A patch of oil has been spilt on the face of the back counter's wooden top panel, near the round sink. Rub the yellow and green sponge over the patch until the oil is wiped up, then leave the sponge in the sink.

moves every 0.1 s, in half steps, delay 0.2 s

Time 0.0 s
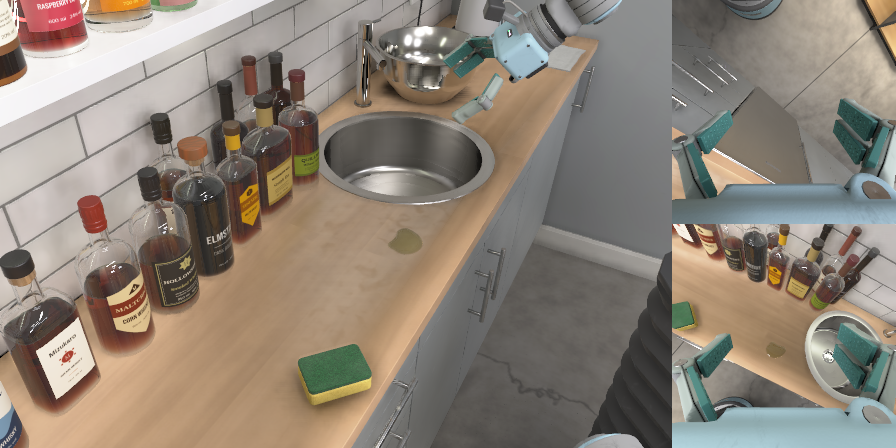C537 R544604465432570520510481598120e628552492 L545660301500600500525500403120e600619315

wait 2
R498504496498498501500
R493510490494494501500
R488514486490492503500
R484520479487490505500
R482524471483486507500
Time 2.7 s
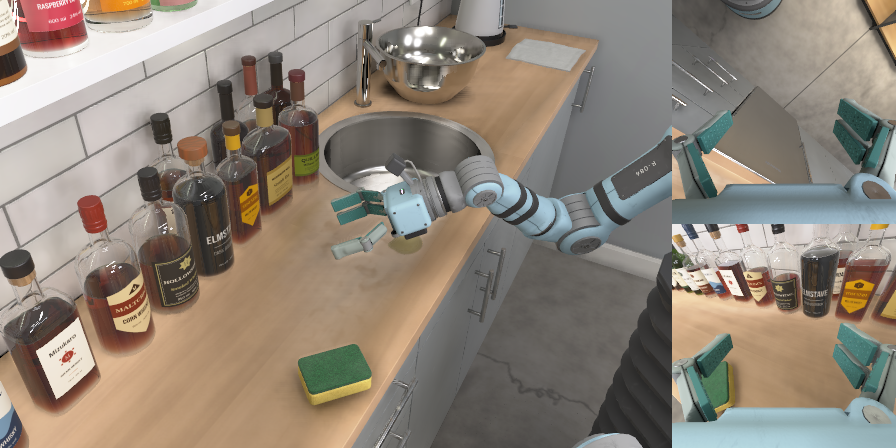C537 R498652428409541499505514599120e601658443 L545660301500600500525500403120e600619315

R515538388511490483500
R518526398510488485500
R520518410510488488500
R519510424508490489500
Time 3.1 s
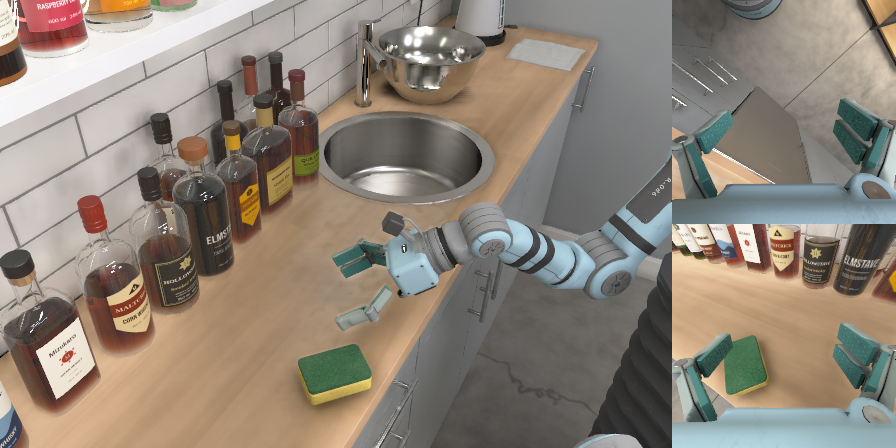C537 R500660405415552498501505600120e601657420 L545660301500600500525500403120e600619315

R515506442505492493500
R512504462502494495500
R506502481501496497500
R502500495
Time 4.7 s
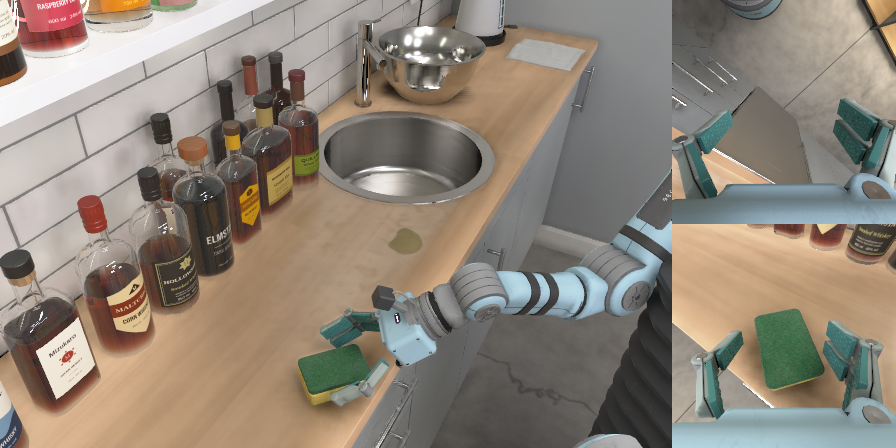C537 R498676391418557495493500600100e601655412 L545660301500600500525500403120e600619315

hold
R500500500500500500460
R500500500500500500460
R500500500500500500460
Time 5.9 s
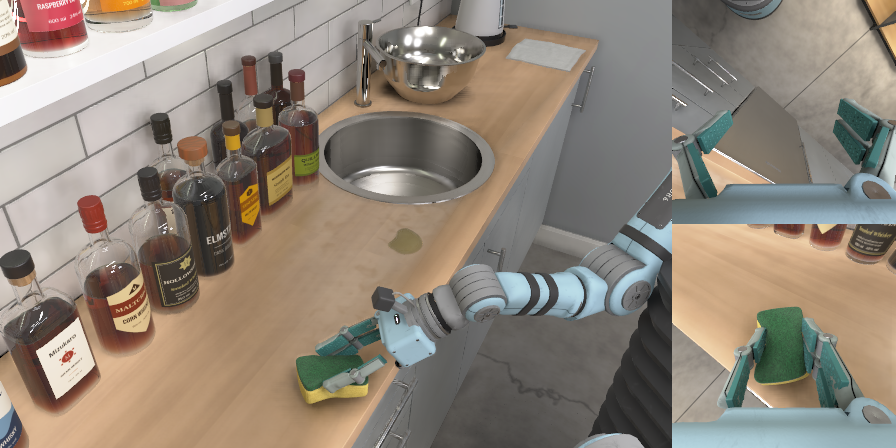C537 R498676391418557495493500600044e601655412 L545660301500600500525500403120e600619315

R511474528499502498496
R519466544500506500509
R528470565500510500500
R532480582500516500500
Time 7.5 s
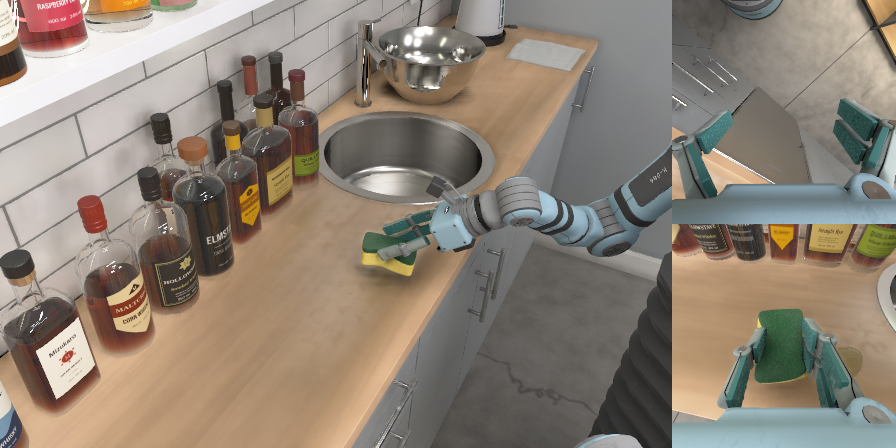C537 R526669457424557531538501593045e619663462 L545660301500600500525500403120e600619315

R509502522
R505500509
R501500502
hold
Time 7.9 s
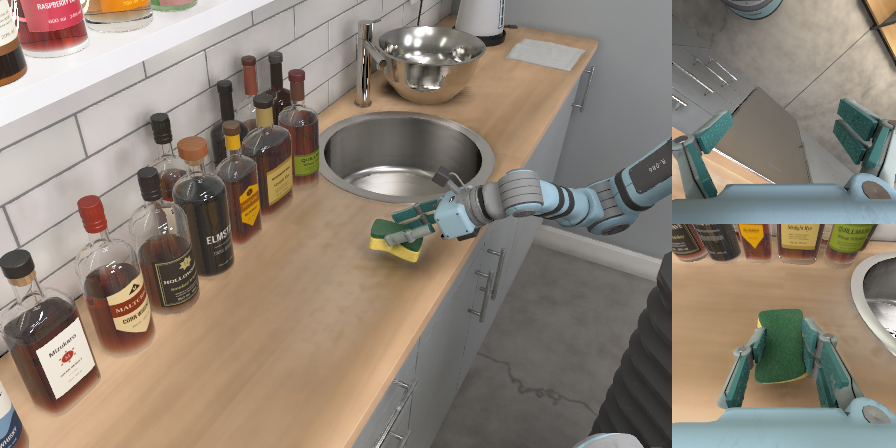C537 R528670463426557535542500591045e621661468 L545660301500600500525500403120e600619315

R500502500
R500510500
R502522499
R503532501
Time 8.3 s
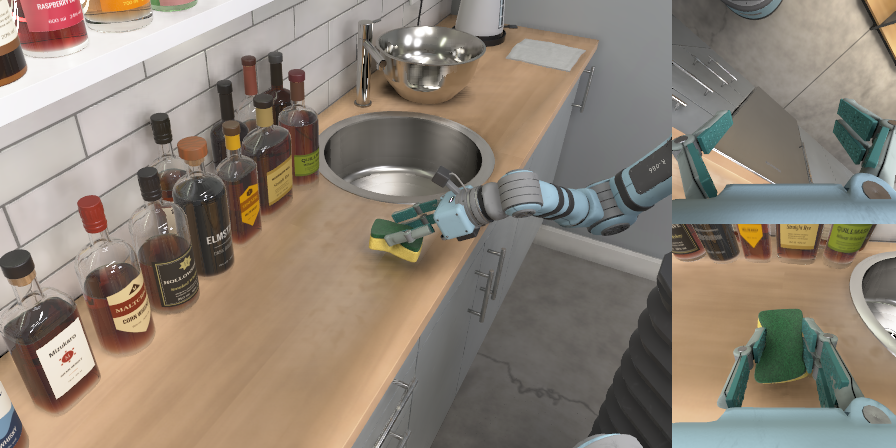C537 R528670463426557535543500591045e621661467 L545660301500600500525500403120e600619315

R506534503
R518524517
R532512535
R541508560
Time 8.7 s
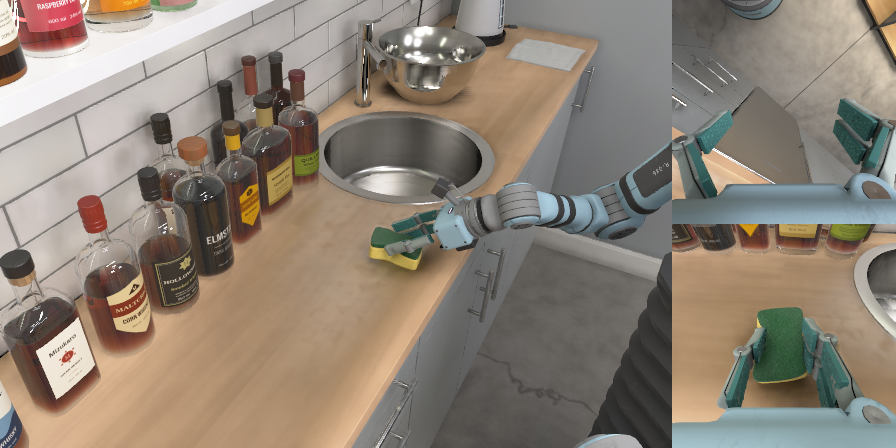C537 R530676465425557535543500591045e625662468 L545660301500600500525500403120e600619315

R540506579
R525506577
R510504561
R488504524
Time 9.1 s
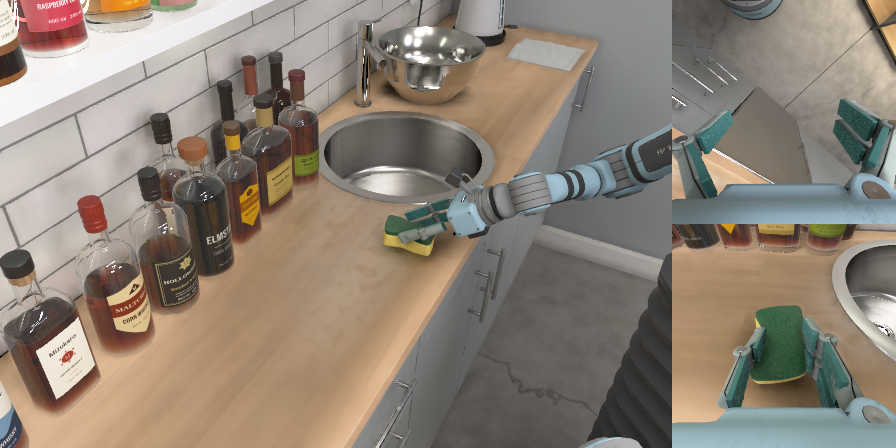C537 R537677478425557534542501591045e632648489 L545660301500600500525500403120e600619315

R471504488
R461504453
R460504429500500500497
R469502424
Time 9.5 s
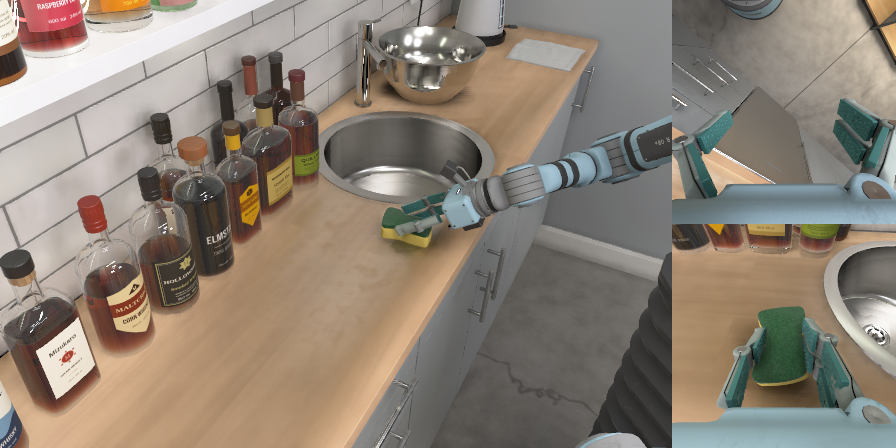C537 R534677479426557535543500590045e630648489 L545659301500600500525500403120e600619315

R484502436
R506502469
R526502507
R538504546
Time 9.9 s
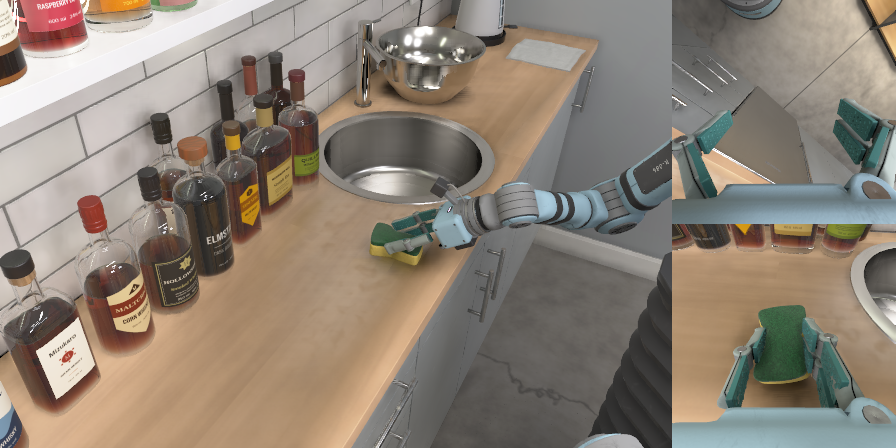C537 R529677465426557536543499590045e625662468 L545660301500600500525500403120e600619315

R540504571
R531504579
R515500571
R495484559501504497500
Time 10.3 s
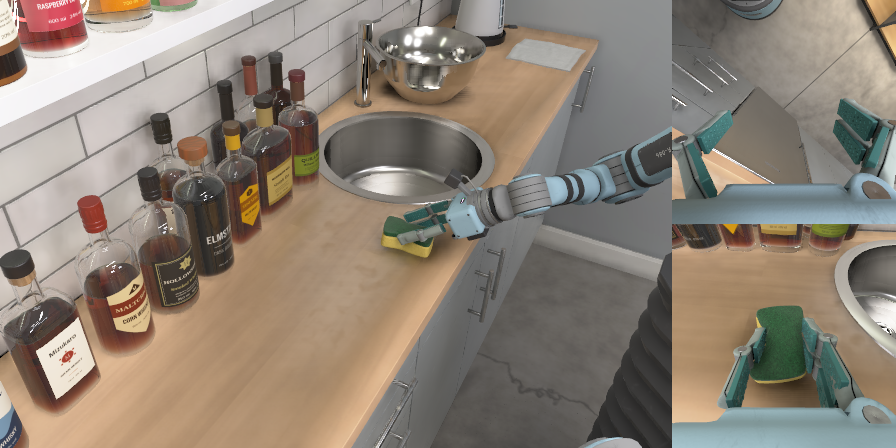C537 R537677476425556534542501591045e631650487 L545660301500600500525500403120e600619315

R478468548501508497500
R470458554501518497500 L499500498
R472460567502528499500
R487466577502534499500
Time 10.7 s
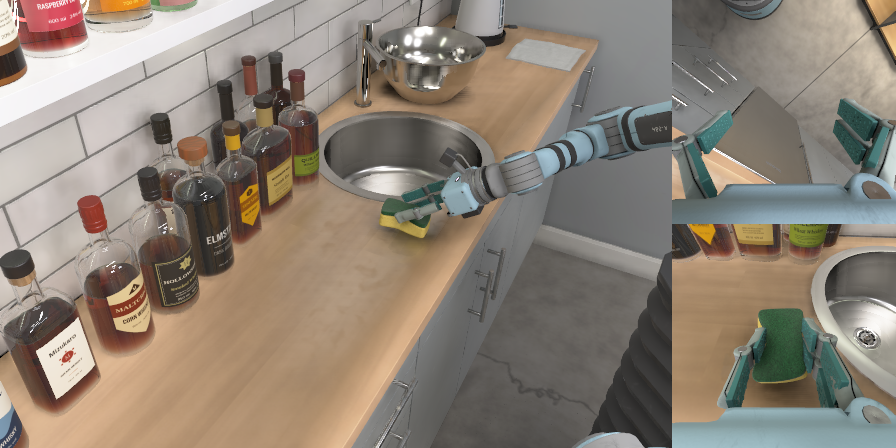C537 R534673487427557537545501589044e629639496 L545660301500600500525500403120e600619315

R502476576500534500500
R508486566501532502500
R507494551503524501500 L501500502
R504496529503516501500
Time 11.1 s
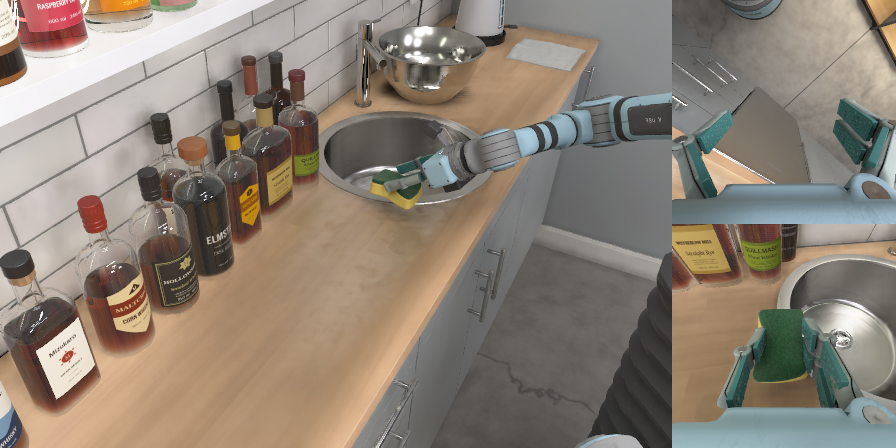C537 R532667504439558554566501575044e622633497 L545660301500600500525500403120e600619315

R503498510
hold
hold
hold
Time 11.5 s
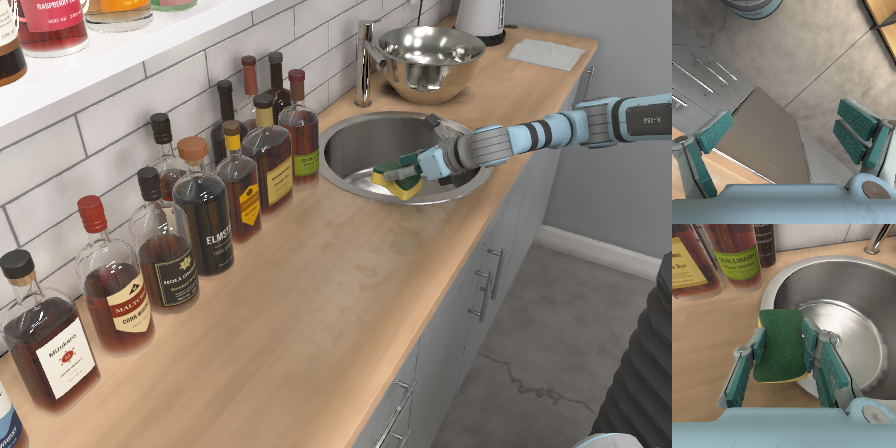C537 R533666508443557559571500570044e621634497 L545660301500600500525500403120e600619315

hold
R501500515496504497500
R503500535495508496500
R507498564492514493500
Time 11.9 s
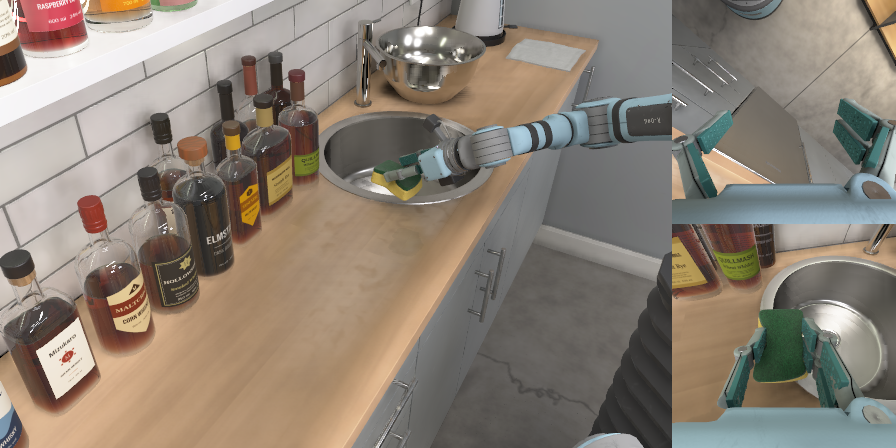C537 R533666509444558559572500569044e621633497 L545660301500600500525500403120e600619315

R508500588491520491500
R511502603488522490500
R511506610485520490500
R511514610484514488500
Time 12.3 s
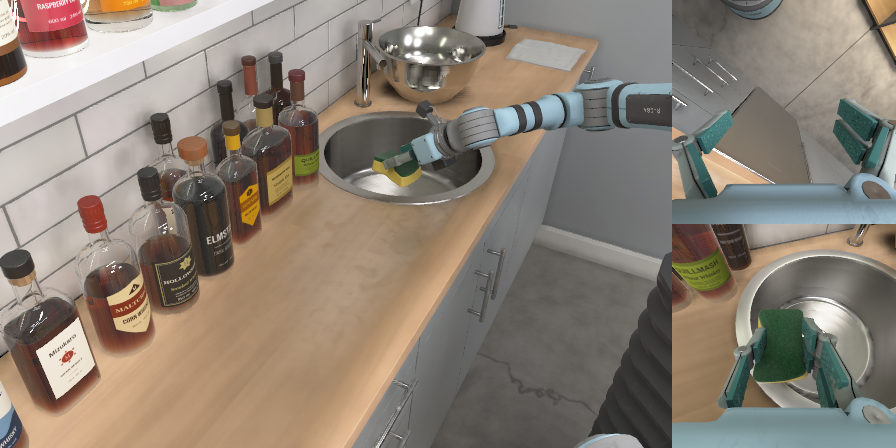C537 R534667523453564561579500561044e620626500 L545660301500600500525500403120e600619315

R511526605484508488500
R511536601485500490500
R509540590490494494500
R506534567496490497500
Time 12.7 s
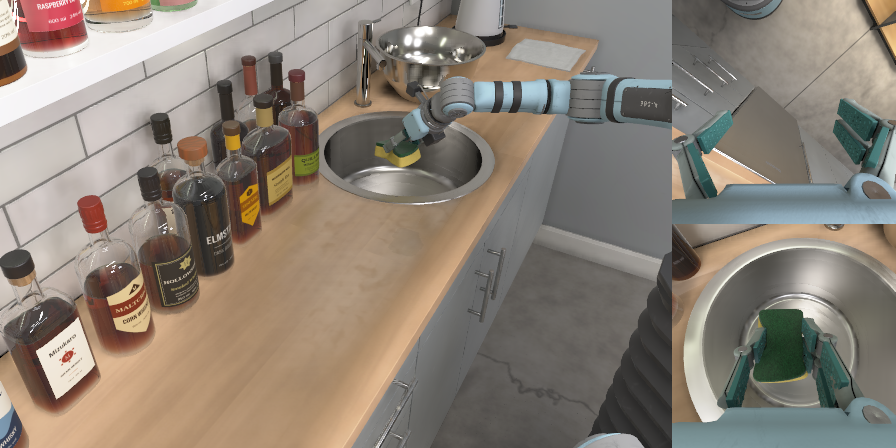C537 R536672548465576554584500555044e614624498 L545660301500600500525500403120e600620315

R505522543502492499500
R501510520504496500500
hold
hold
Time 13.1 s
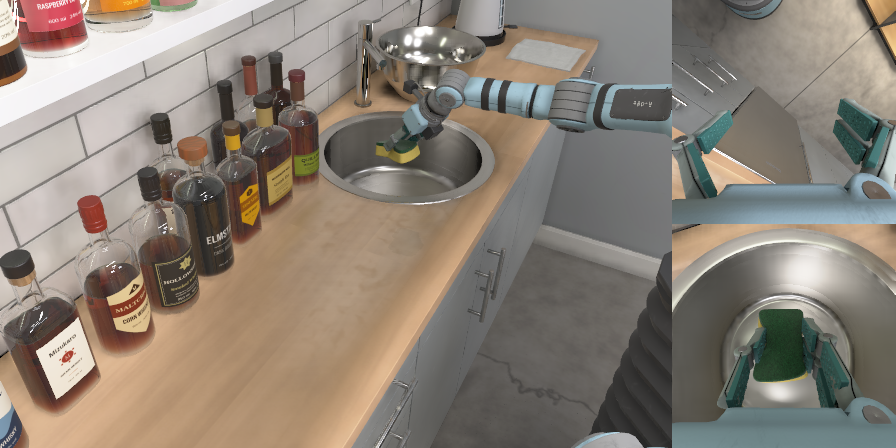C537 R537678559463579550581501559044e608624495 L545660301500600500525500403120e600620315

hold
hold
R500506500e500506500 L500506500e500506500
R500518500e500518500 L500518500e500518500
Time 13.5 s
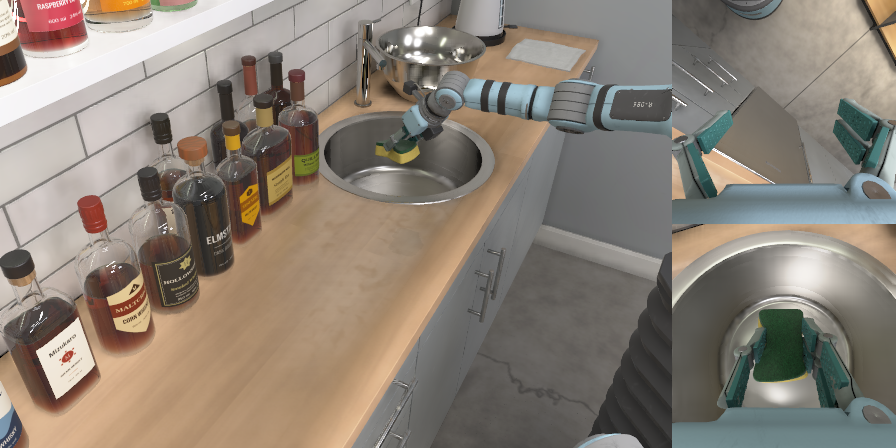C537 R537678558463578551581500559044e607625495 L545660301500600500525500403120e600619315

R500532500e500532500 L502532499e500534500
R500542500e497542499 L502544499e500544500
R498550501e495544496 L499552498e502546499
R500548500e496544497 L500548500e500544500
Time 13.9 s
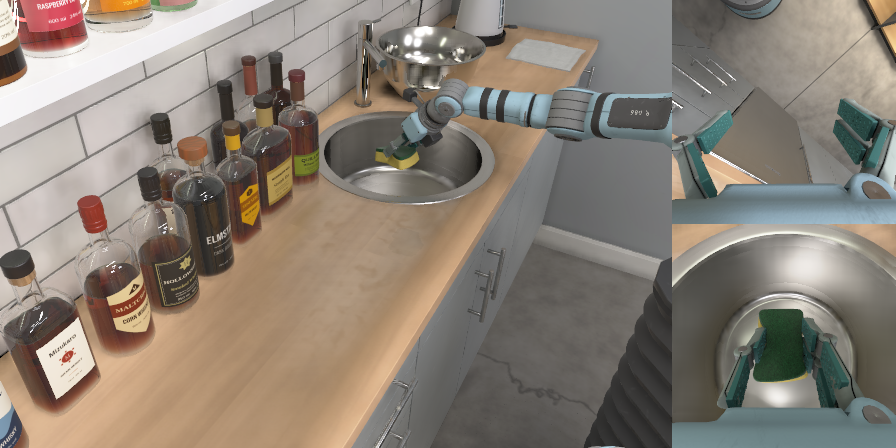C537 R537684559463578551581500559044e607631494 L545666301500600500525500403120e601626315

R500542500e500542500 L500542500e500542500
R500540500e500542500 L500542500e500542500
R502544499e500542500 L502544499e500544500
R502540499e501540502 L502540499e500542500
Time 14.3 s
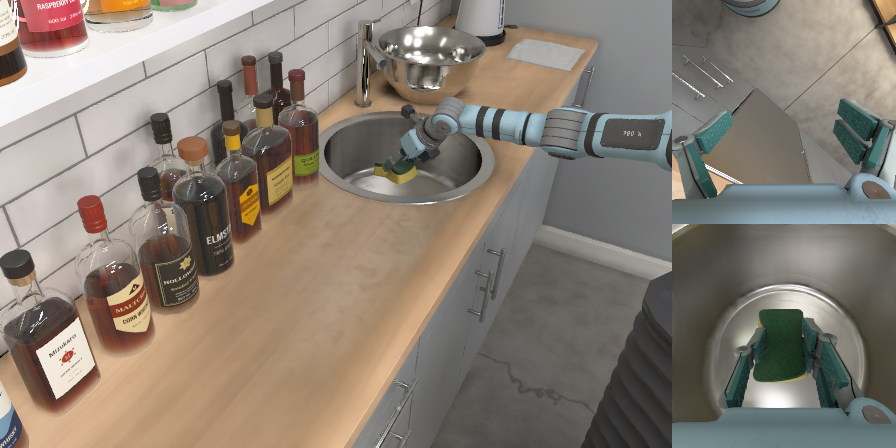C537 R537694559463578551581500559044e606640494 L545676301500600500525500403120e601635315

R500538500e501538502 L500538500e500540500
R500538500e500538500 L500536500e500538500
R500538500e500540500 L500538500e500540500
R500540500e500542500 L500540500e500542500
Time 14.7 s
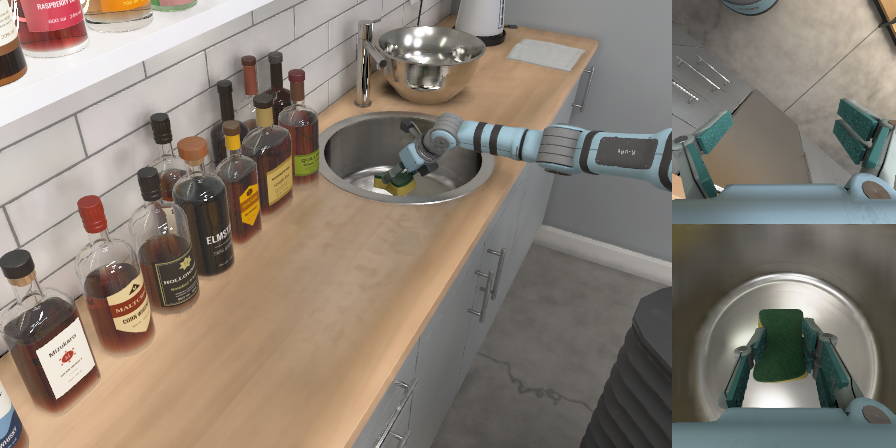C537 R537703559463578551581500559044e606649494 L545685301500600500525500403120e601644315

R500540500e501542502 L500542500e500542500
R500542500e501542502 L500542500e500544500
R500534500e505540504 L500534500e500540500
R502524499e506532506 L502524499e497532499
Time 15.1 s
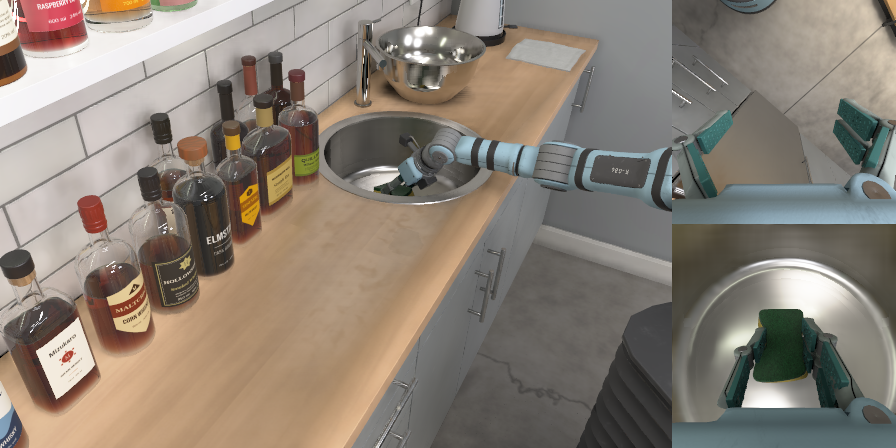C537 R537712559463578551581500559044e606658494 L545694301500600500525500403120e601652315

R502510499e505516504 L502510499
hold
hold
R500502500 L500502500
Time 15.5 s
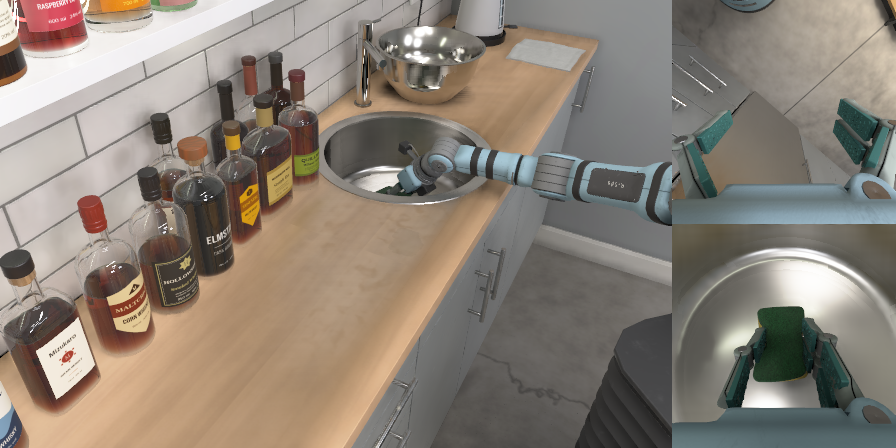C537 R537715559463578551581500559044e607662495 L545697301500600500525500403120e600657315

hold
R500502500500498500540
R500502500500498500540
R500500500500500500540
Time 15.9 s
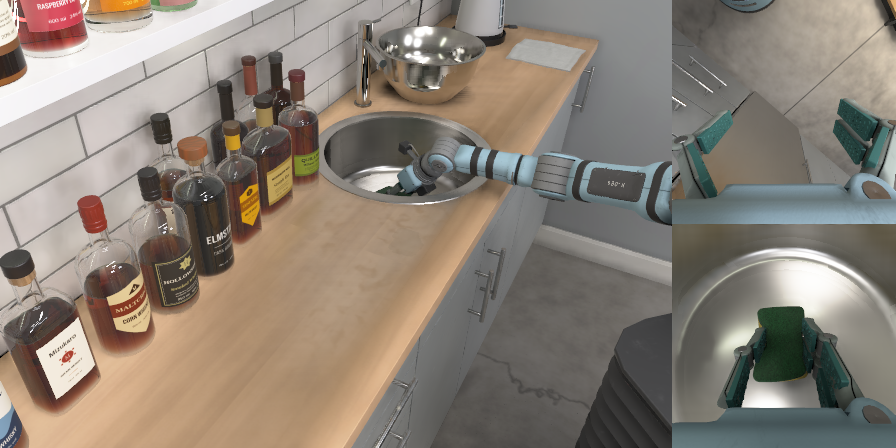C537 R537715559463578551580500560051e607662495 L545697301500600500525500403120e600657315

R500498500500500500530
R500498500500500500500
hold
hold
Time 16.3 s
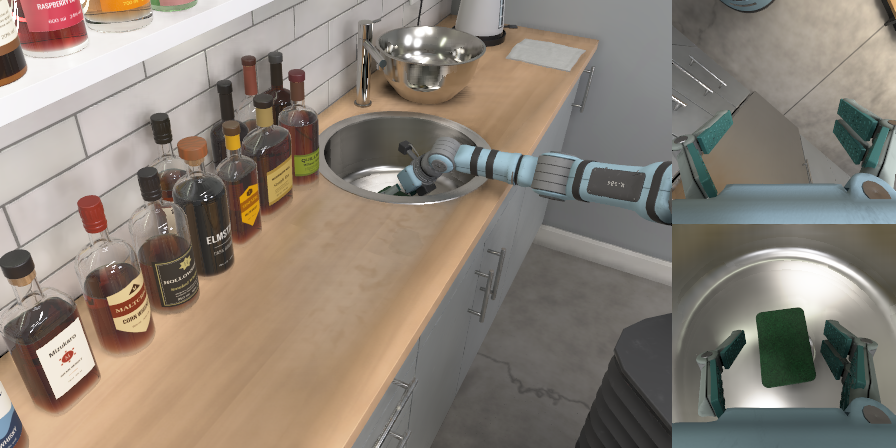C537 R537715559462578551580500560095e607662495 L545697301500600500525500403120e600657315

R500498500
R500494500
R502482499
R502468499500500500507
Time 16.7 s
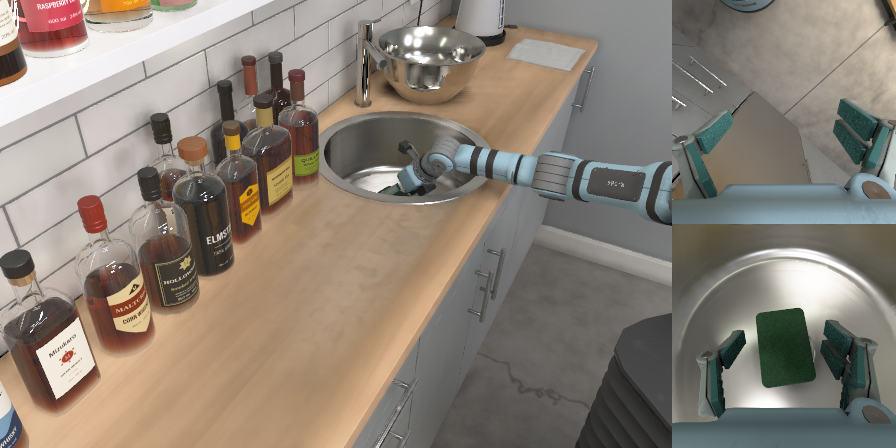C537 R537714559463578551580500560095e607662495 L545697301500600500525500403120e600657315

R502450499500502500500
R500434500500504500520
R500422500498510501500
R502412499498516501511
